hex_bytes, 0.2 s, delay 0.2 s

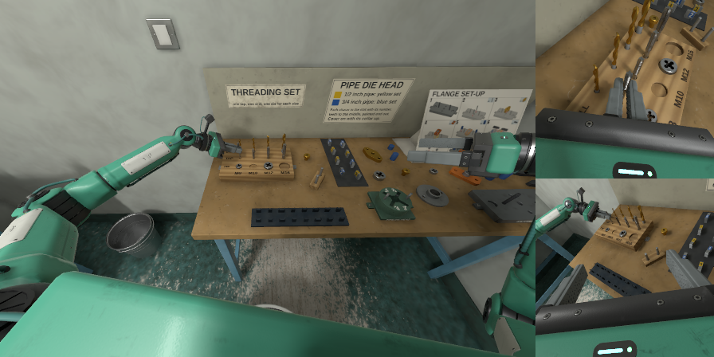R 334 242 311, -68 41 60, 72 22 66, 110. L -122 463 593, 81 49 31, 36 -1 -93, 7. Base. Head 9 47. Camera 1412, 0 73 68, 100 0 0

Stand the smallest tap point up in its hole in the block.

8008008008008008000007D3802817800800800FEF800800800800800
